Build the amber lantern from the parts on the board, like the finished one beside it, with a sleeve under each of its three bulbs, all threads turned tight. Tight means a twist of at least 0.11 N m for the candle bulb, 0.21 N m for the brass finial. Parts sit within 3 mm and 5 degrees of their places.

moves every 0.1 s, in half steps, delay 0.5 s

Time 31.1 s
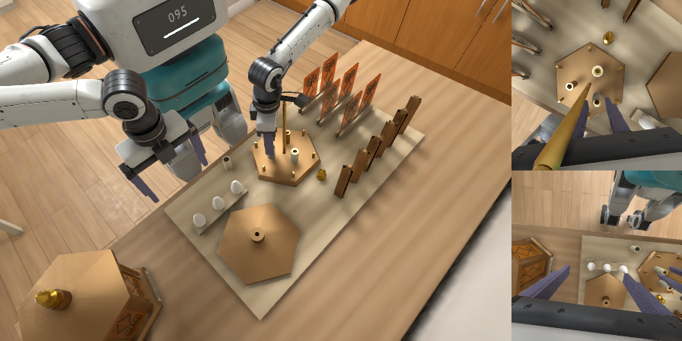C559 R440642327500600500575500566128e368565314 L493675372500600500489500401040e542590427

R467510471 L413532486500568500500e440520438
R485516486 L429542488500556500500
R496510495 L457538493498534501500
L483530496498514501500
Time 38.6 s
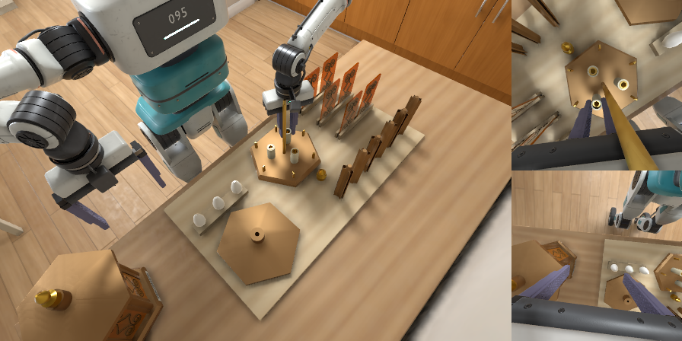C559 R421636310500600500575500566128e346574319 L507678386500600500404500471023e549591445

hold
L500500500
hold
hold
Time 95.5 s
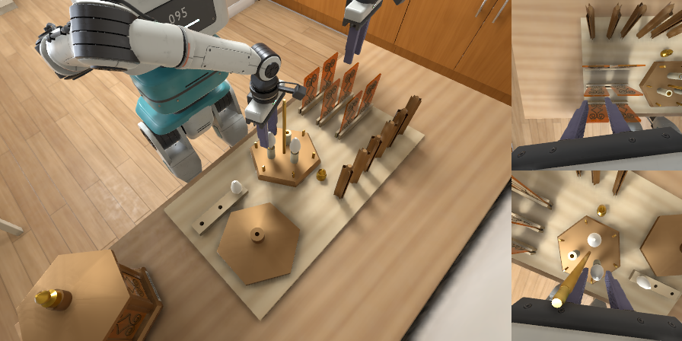C559 R493668373500600500460500408041e438561340 L558647431500600500438500421040e541590503

R503500497500396500500
R502500499500436500500
R502500499500478500500
hold
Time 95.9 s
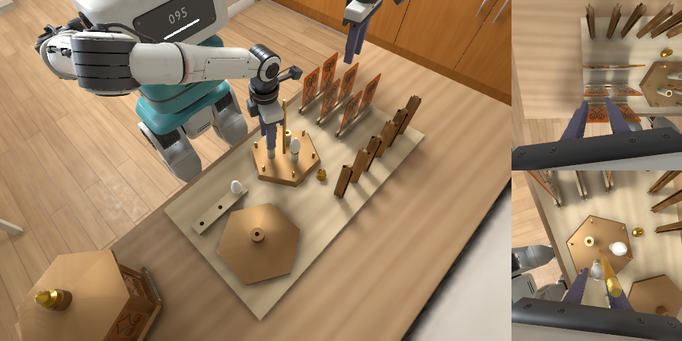C559 R493668372500600500543500410041e437567334 L558647431500600500438500421040e541590503

hold
R498500501500502500485
R498500501500504500500
R500500500500510500500
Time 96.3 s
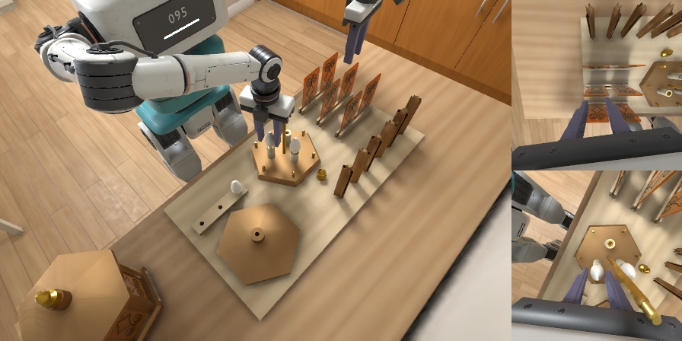C559 R493668371500600500591500459041e436572331 L558647431500600500438500421040e541590503

R500500500500524500500
R498500501500560500500e502480511
R497502503500594500500
R498502504500608500500
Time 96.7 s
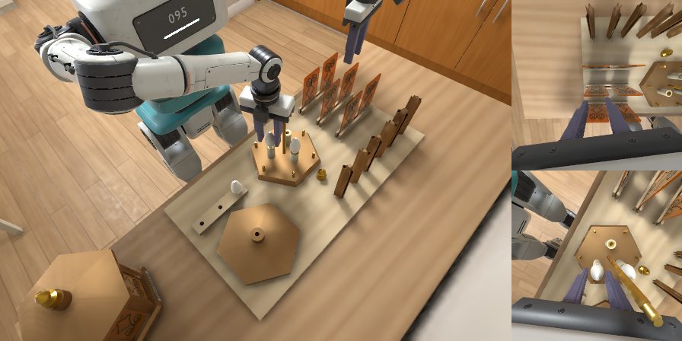C559 R493668371500600500592500460041e436572331 L558647431500600500438500421040e541590503

R498502504500612500495
R500502506500614500500
R500502506500612500500e508470527
R501502504500612500500
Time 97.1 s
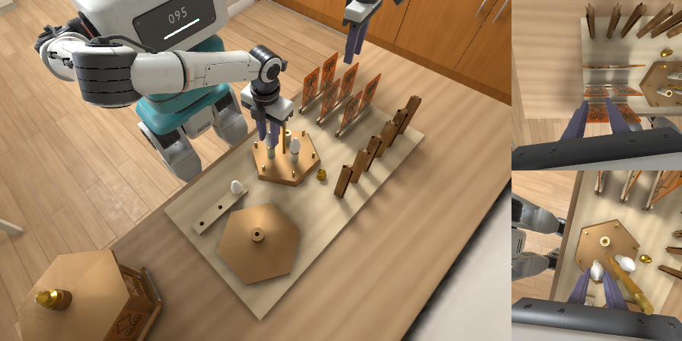C559 R493668371500600500573500432031e436570332 L558647431500600500438500421040e541590503

R501502504500604500500
R501500502500564500500
R501500502500522500500
R500500500
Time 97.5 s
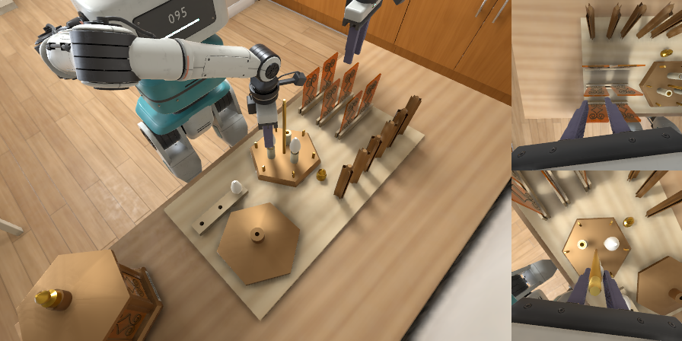C559 R493668372500600500496500400031e437565336 L558647431500600500438500421040e541590503

hold
R500500500500500500510
hold
R500500500500496500500
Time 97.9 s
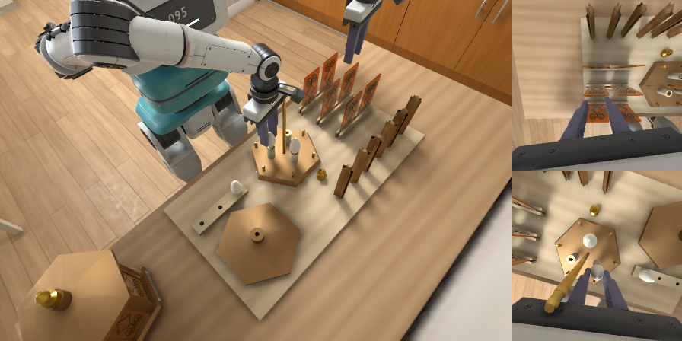C559 R493668373500600500440500420031e439559341 L558647431500600500438500421040e541590503

R500500500500490500500
R500500500501476502500
R499500498501440502500
R499500496500406500500
R500502494500390500500
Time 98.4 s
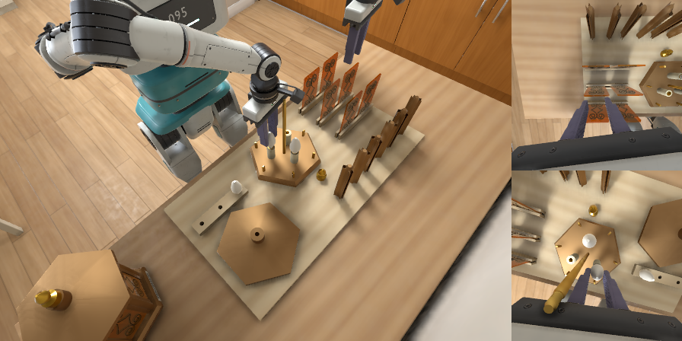C559 R493668373500600500439500420031e439559342 L558647431500600500438500421040e541590503

R500500494500388500500e494520481
R502500496500388500500
R502500496500388500500
R502500496502388499500
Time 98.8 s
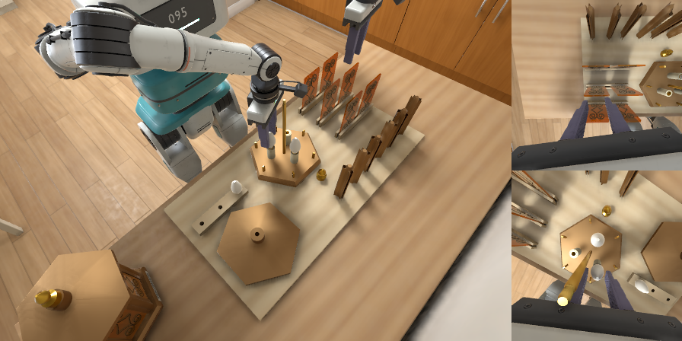C559 R493668373499600500469500405041e438562339 L558647431500600500438500421040e541590503

R503500497502396499500
R502500499500436500500
R502500499500478500500
hold
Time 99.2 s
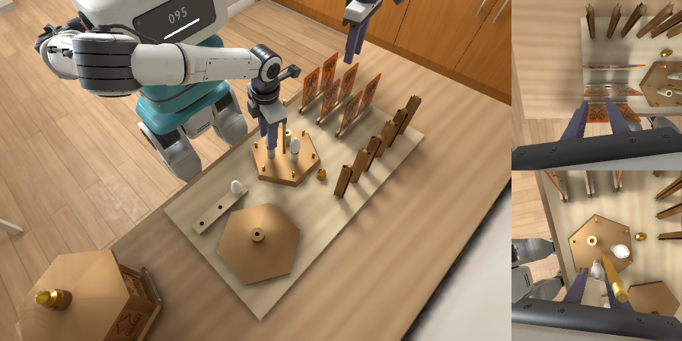C559 R493668372499600500552500415041e437567335 L558647431500600500438500421040e541590503

hold
R500500500498502501485
hold
R500500503500510500500
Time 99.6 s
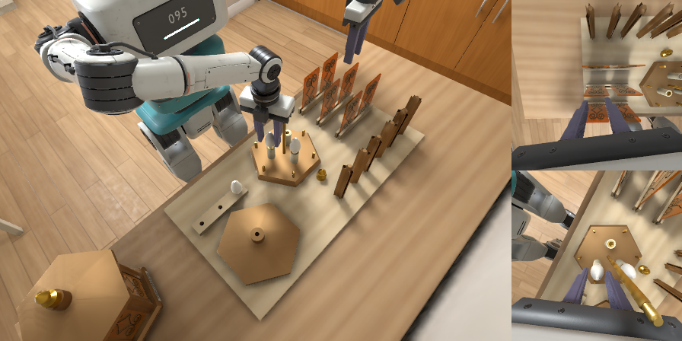C559 R493668371500600500592500460041e436572331 L558647431500600500438500421040e541590503

R498500501500524500500
R498502501500560500500e502484509
R498502504500596500500
R498502504500610500500
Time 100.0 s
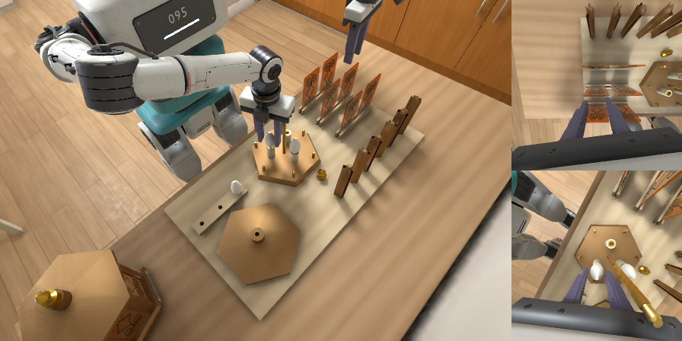C559 R493668371500600500592500460041e436572331 L558647431500600500438500421040e541590503

R498502504500612500500e503474519
R500502506500612500500
R501502504500612500500
R501502504499612498500
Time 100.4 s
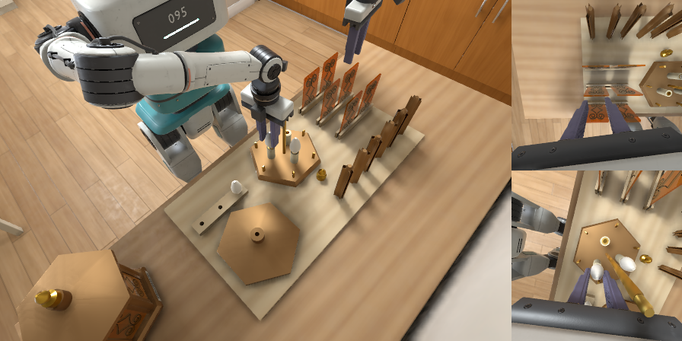C559 R493668371499600500573500432031e437570333 L558647431500600500438500421040e541590503

R503502503500604500500
R501500502500564500500
R501500502500522500500
hold
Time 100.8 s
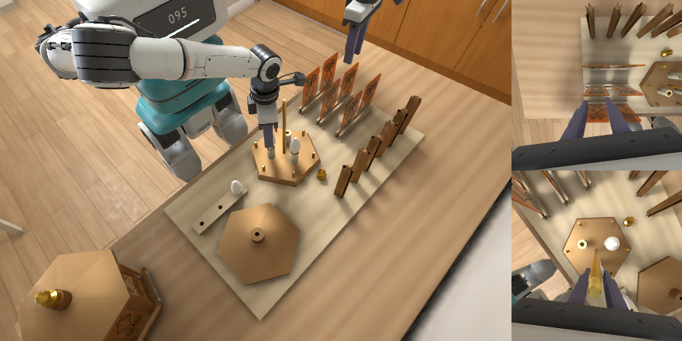C559 R493668372499600500496500400031e438565336 L558647431500600500438500421040e541590503

hold
R502500499500498500510
hold
R500500500500490500500
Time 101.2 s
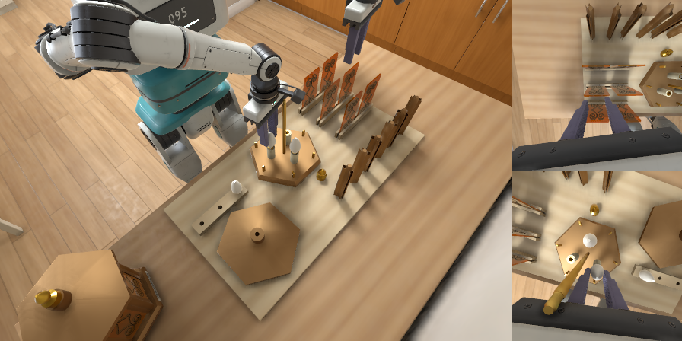C559 R493668373500600500440500420031e438560341 L558647431500600500438500421040e541590503

R500500497499476498500
R500502497500440500500e498508491
R497502497500406500500
R499500496500390500500
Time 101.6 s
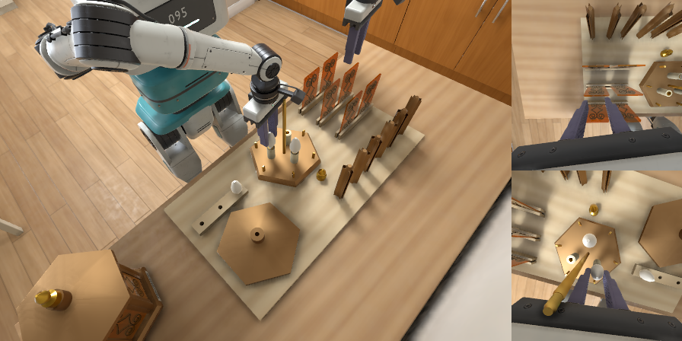C559 R493668373499600501440500420031e439561341 L558647431500600500438500421040e541590503

R499500496500388500500
R502500496500388500500
R502500496500388500500
R502500496500388500500
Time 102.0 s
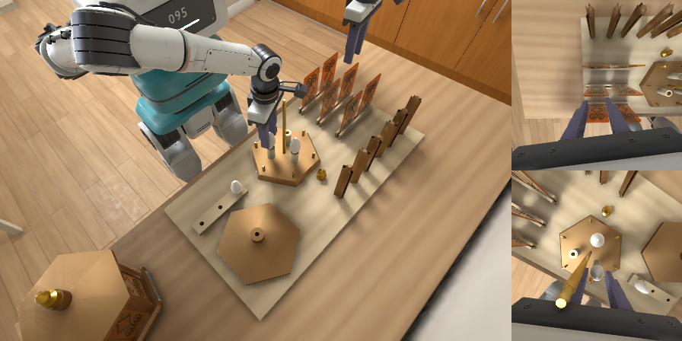C559 R493668373500600500470500405041e438562340 L558647431500600500438500421040e541590503

R505500496500396500500e499518490
R503500497500436500500
R500500500500478500500
hold
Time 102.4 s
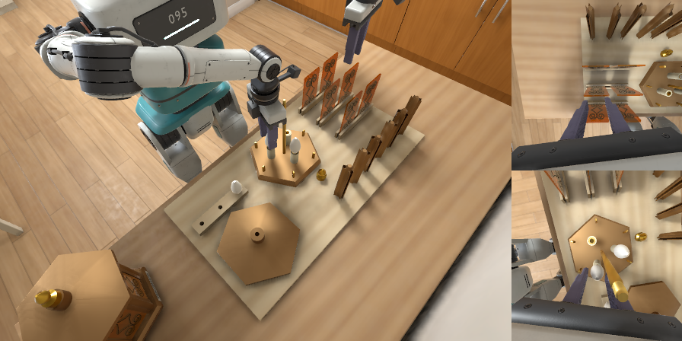C559 R493668372500600500552500415041e437568334 L558647431500600500438500421040e541590503

hold
R500500500500502500486
hold
R500500500500510500500
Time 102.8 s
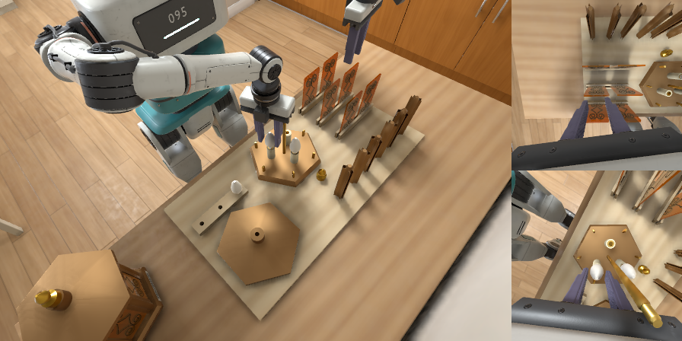C559 R493668371500600500592500460041e437572332 L558647431500600500438500421040e541590503

R498502501500524500500
R498502501500560500500
R497502503500594500500
R498502504500610500495e504474517
R498502504500612500500
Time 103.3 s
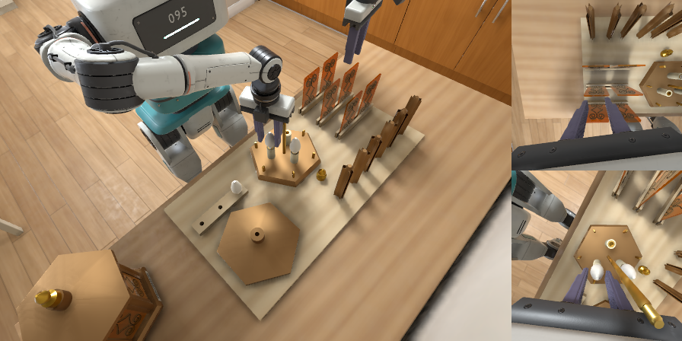C559 R493668371500600500591500459040e437572332 L558647431500600500438500421040e541590503

R500502506500612500500
R501502504500612500500
R501502504500612500500e507470529
R503502503500604500500
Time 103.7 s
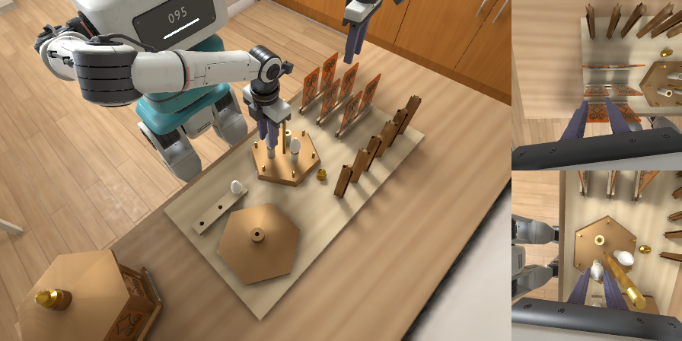C559 R493668372500600500557500418031e437570333 L558647431500600500438500421040e541590503

R501502502500566500500
hold
hold
hold
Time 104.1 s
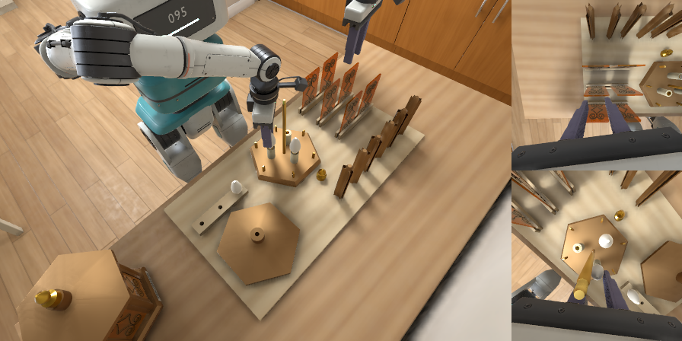C559 R493668373500600500475500403031e438564337 L558647431500600500438500421040e541590503

R500502500500500500510
R500502500500498500500
R500502500500488500500
R499502498500474500500
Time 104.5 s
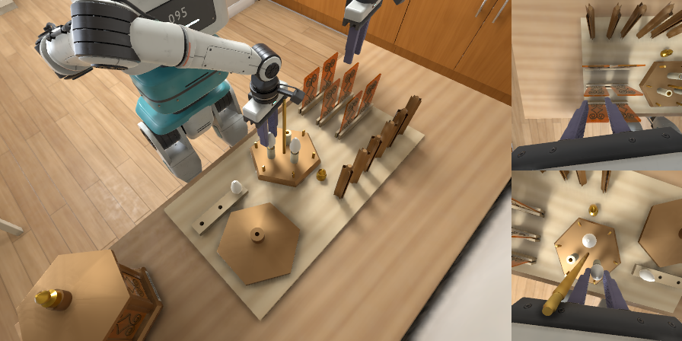C559 R493668373500600500439500421031e439560341 L558647431500600500438500421040e541590503

R500500497500440500500
R500498497500406500500
R499500496500390500500
R500500494500388500500
R502500496500388500500
R502500496500388500500e497522484
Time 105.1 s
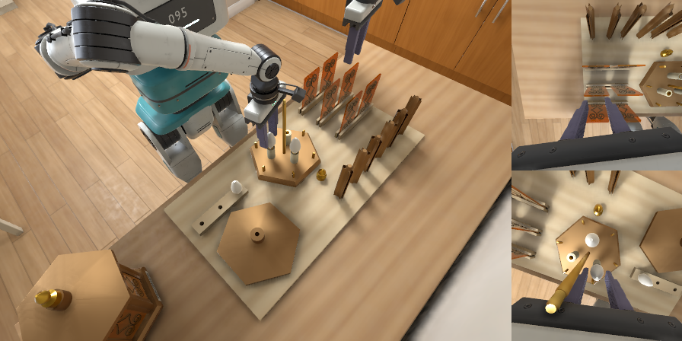C559 R493669373500600500452500412041e439561341 L558647431500600500438500421040e541590503

R502502496501388502500
R505500496501396502500
R503500497500436500500
R500500500500478500500
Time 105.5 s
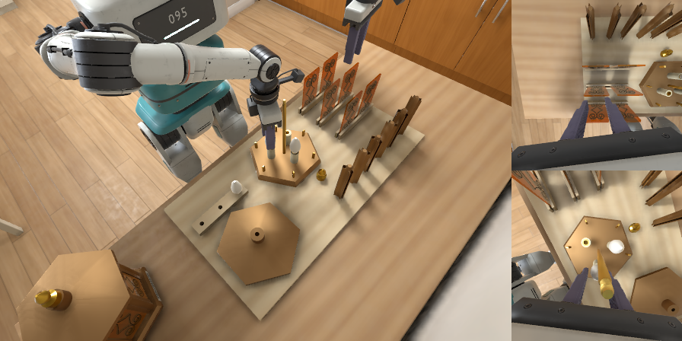C559 R493668372500600500533500405041e437567335 L558647431500600500438500421040e541590503

hold
hold
R500500500500500500486
R500500500500502500500
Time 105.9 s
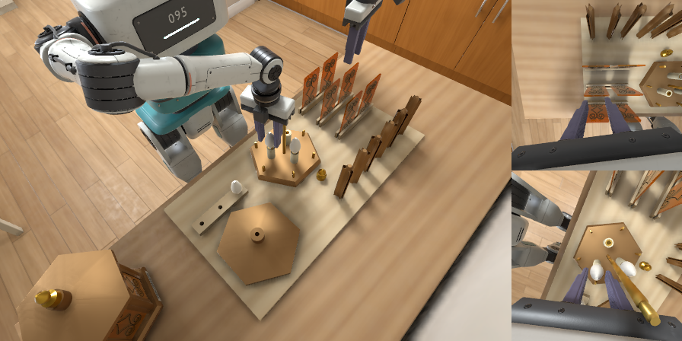C559 R494669371499600500590501456041e437572332 L558647431500600500438500421040e541590503

R500500500500510500500
R498500501500524500500
R498500501500560500500e501482510
R498500504500596500500
R498500504499610498495
R498500504500612500500
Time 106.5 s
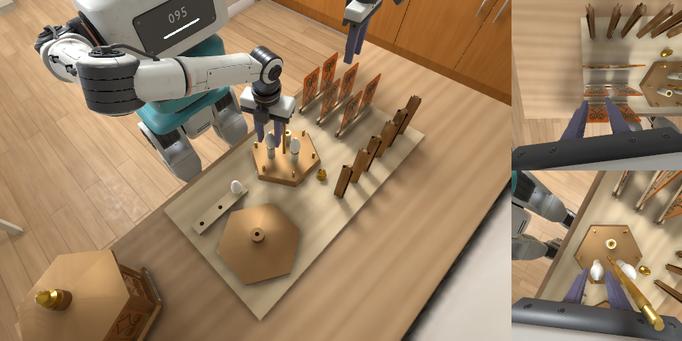C559 R493669371499600500591501459039e437573331 L558647431500600500438500421040e541590503

R500500506500612500500
R501500504498612501500e508470525
R501500504500612500500
R503500503497604500500
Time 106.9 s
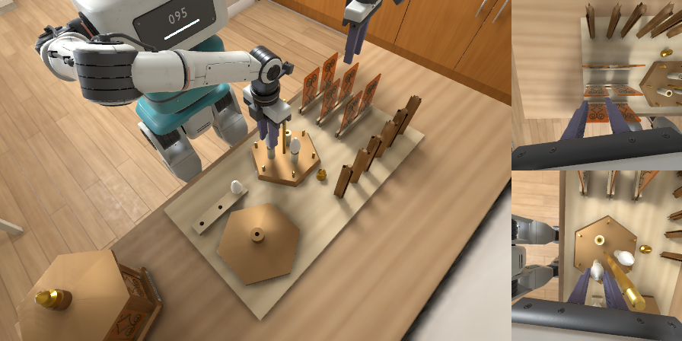C559 R493669372500600500557500418031e437570333 L558647431500600500438500421040e541590503

R501500502498564501500
R502500499500522500500
hold
hold
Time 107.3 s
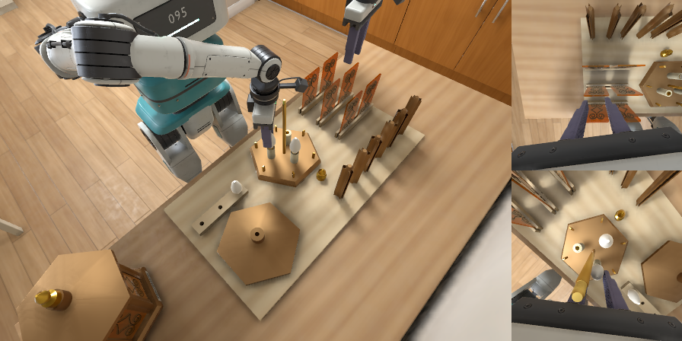C559 R493669373499600501475500403031e438564337 L558647431500600500438500421040e541590503

R502500499499500498510
R500500500499498498500
R502500499498490501500
R500500497498476501500
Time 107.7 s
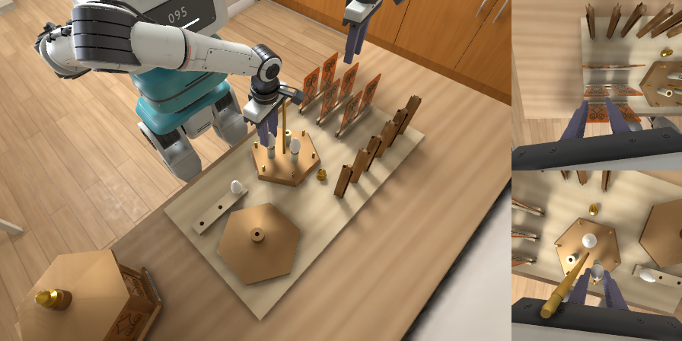C559 R493669373500600501439500421031e439561340 L558647431500600500438500421040e541590503

R499500498500440500500
R497500497502404499500
R499500496500390500500
R500502494500388500500e496522483
R502502496500388500500
